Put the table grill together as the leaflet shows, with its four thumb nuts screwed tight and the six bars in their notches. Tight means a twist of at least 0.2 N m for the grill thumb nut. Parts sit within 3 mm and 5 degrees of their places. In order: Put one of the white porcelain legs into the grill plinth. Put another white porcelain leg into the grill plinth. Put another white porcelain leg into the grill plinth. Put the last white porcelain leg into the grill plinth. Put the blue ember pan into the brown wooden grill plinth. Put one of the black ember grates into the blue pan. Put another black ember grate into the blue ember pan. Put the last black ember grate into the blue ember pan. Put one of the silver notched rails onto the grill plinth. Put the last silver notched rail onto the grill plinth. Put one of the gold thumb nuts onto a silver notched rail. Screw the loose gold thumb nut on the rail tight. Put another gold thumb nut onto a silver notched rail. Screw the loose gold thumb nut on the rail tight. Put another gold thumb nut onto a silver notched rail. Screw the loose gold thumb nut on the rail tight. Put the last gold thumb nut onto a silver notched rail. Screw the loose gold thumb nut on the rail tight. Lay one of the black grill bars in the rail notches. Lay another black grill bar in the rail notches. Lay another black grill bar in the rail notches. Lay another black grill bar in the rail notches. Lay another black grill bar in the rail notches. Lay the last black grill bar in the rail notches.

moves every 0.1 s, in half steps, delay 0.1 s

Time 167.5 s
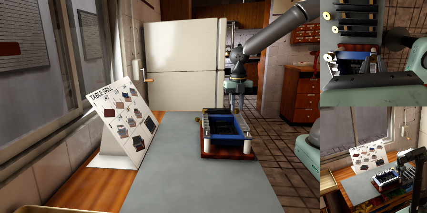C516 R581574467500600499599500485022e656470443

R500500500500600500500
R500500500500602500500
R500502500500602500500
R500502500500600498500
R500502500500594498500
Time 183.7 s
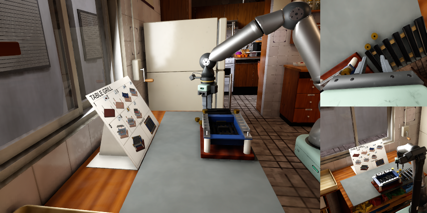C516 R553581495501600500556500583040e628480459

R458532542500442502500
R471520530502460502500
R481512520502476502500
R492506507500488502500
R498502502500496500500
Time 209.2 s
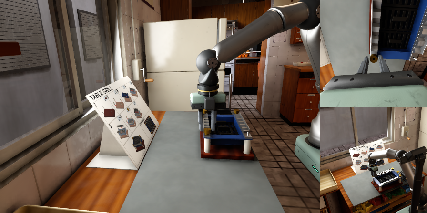C516 R538574417500600500600500506029e621481430

R500500500500398500500
R500500500500400500500
R500500500500400500500
R500500500500400500500
R500500500500400498500
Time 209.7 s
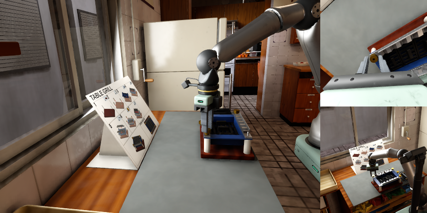C516 R538574417499600500550500586029e620481434

R500500500500398498500
R500500500500398500500
R500500500500400500500
R500500500500400500500
R500502500500400500500
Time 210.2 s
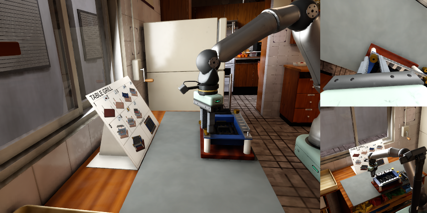C516 R538574417500600500457500590029e619482439

R502500500500400500500
R500500500500398500500
R500500500500398500500
R500500500500400500500
R500500500500400500500
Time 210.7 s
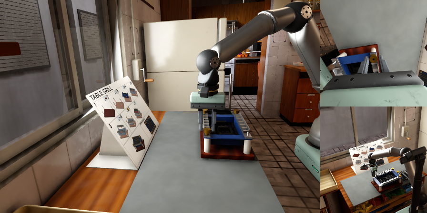C516 R538574417500600500401500514029e618483444

R500500500500400500500e491508531
R500500500500400500500
R500500502500400500500
R500500500500398500500
R500500500500406500500
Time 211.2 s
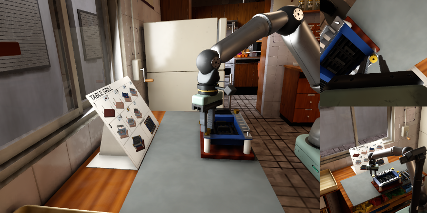C516 R538574417500600500432500427029e616485452

R500502500500442500500
hold
hold
hold
R500500500500504500485
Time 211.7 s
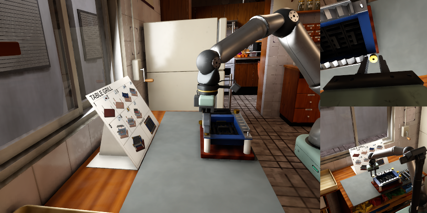C516 R538574417500600500472500404029e615486455

R500500500500514500500
R500500500500548500500
R500500500500584500500
R500500500500600500500
R500500500500602500500
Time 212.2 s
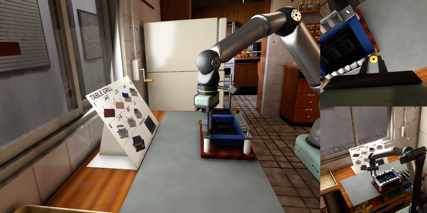C516 R538574417500600500439500420022e616485452

R500500498500600500500
R500500498500600500500
R498500498500602500500
R498500500500602500490
R498500500500600500500
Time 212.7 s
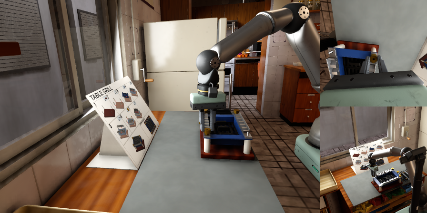C516 R538574417500600500400500506022e618483445

R498500498500600500500
R498500498500600500500
R498500500500600500500
R498500500500600500500
R498500500500602500500
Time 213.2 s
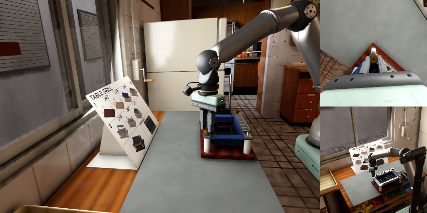C516 R538574417500600500449500586022e619482440

R498500500500602500500
R498500500500600500500
R498500500500600500500
R498500500500602500500
R498500500500602500500
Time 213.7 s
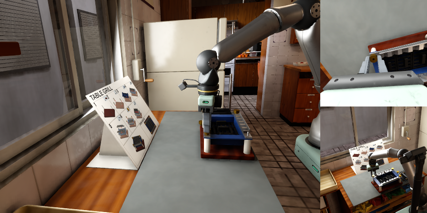C516 R538574417500600500542500591022e620481434

R498500500500600500500
R498500500500600500500
R498500500500602500500
R498500500500602500500
R498500500500600500500
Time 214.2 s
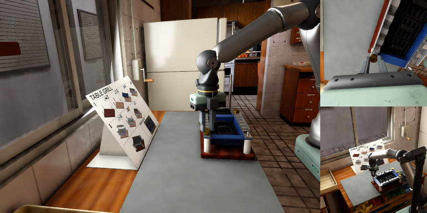C516 R538574417500600500599500515022e621481429

R500500500500600500500
R500500500500600500500
R500500500500600498500
R500500500500594498500
R500500500500558500500
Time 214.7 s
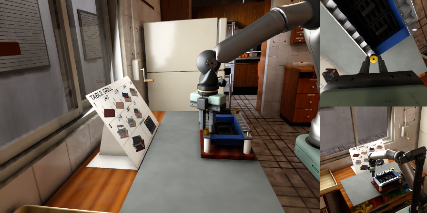C516 R538574417500600500568500427022e622482424

R500500500500520500500
hold
hold
R500500500500496500515
R500500500500486500507
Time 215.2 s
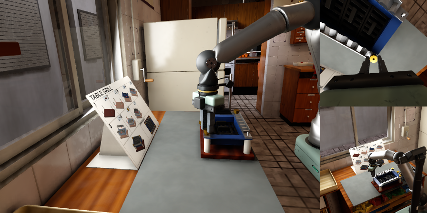C516 R538574417500600500547500412022e622482423

R500498500500450500500
R500498500500416500500
R500498500500402500500
R500500500500400500500
R500500500500400500500
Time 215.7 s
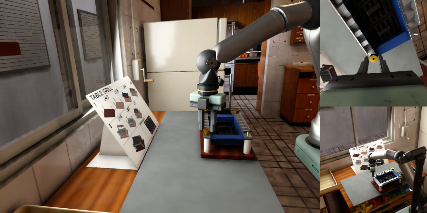C516 R538574417500600500587500450029e622481426

R500500500500398500500
R500500500500398500500
R500500500500400500500
R500498500500400500500e496502526
R500498500500398500500
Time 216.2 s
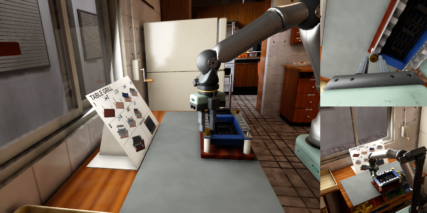C516 R538574417500600500590500544029e621481430

R500500502500400498500
R500500500500400498500
R500500500498398500500
R502500500500398500500
R500502500500400500500
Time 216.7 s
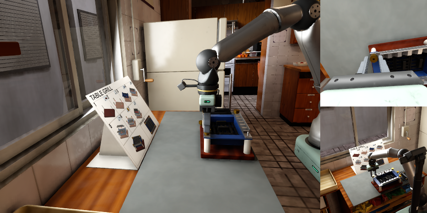C516 R538573417500600500514500599029e620482436

R500502500500400500500
R500500500500400500500
R500500500500400500500
R500500500500400500500
R500500500500398500500
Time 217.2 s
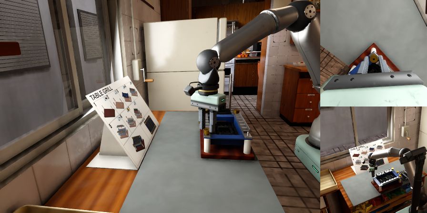C516 R538574417500600500426500567029e619482441

R500500500500398500500
R500500500500400500500
R500500500500400500500
R500500500500400500500
R500500500500400500500
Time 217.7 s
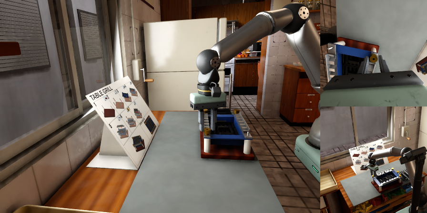C516 R538574417500600500403500476029e618484447

R500500500500398500500
R500500500500400500500
R500500500500406500500
R500500500500442500500
R500502500500482500500
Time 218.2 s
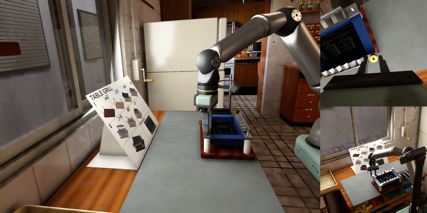C516 R538573417500600500463500407029e616486453

hold
R500500500
R500500500500500500485
R500500500500504500500
R500500500500514500500
